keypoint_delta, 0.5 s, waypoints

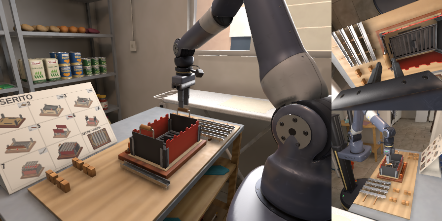R 72 238 815, 1 100 3, -58 3 -81, 30. Base. Camera 427, 0 31 95, 100 1 0

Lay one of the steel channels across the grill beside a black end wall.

R570520528501499499501499499 B500501500
